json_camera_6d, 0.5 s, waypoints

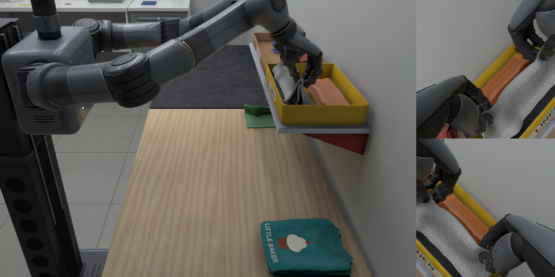R 238 -154 984, 2 86 51, 99 -11 13, 2, tips 17 42 121, 25 60 124, 6 61 125, -13 55 121. L 239 -233 1125, 1 86 51, -98 -9 17, 2, tips 17 -41 122, 25 -59 125, 6 -59 125, -13 -51 121. Base. Camera 782, 0 -86 -51
{"right": {"position": [0.238, -0.154, 0.984], "rotation": [-0.168, -0.504, 0.847, 0.986, -0.107, 0.132], "gripper": 0.002, "thumb": [0.017, 0.042, 0.121], "index": [0.025, 0.060, 0.124], "middle": [0.006, 0.061, 0.125], "ring": [-0.013, 0.055, 0.121]}, "left": {"position": [0.239, -0.233, 1.125], "rotation": [-0.190, 0.503, -0.843, -0.982, -0.085, 0.170], "gripper": 0.002, "thumb": [0.017, -0.041, 0.122], "index": [0.025, -0.059, 0.125], "middle": [0.006, -0.059, 0.125], "ring": [-0.013, -0.051, 0.121]}, "base": [0.000, 0.000, 0.000]}

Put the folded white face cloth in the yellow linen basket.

{"right": {"position": [0.233, -0.137, 0.995], "rotation": [-0.168, -0.504, 0.847, 0.985, -0.046, 0.168], "gripper": 0.000, "thumb": [0.021, 0.070, 0.106], "index": [0.023, 0.040, 0.115], "middle": [0.006, 0.048, 0.119], "ring": [-0.014, 0.056, 0.121]}, "left": {"position": [0.232, -0.216, 1.136], "rotation": [-0.183, 0.510, -0.840, -0.982, -0.139, 0.130], "gripper": 0.000, "thumb": [0.022, -0.072, 0.105], "index": [0.023, -0.036, 0.115], "middle": [0.006, -0.045, 0.119], "ring": [-0.013, -0.051, 0.121]}, "base": [0.000, 0.000, 0.000]}
